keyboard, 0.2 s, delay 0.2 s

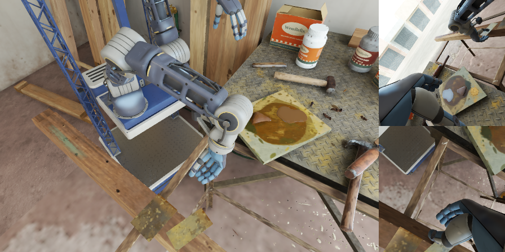R -14 560 307, -71 56 -43, 47 83 29, 23, tips 13 22 104, 18 57 105, 3 58 105, -10 59 102. L 97 354 696, 0 100 0, -64 0 77, 81, tips 13 10 103, 18 -89 104, 3 -89 105, -11 -90 102. Camera 679, -4 76 65, 100 6 0

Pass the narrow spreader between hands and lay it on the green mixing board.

R> d11 f24 s21 k4 q4 j8 z3
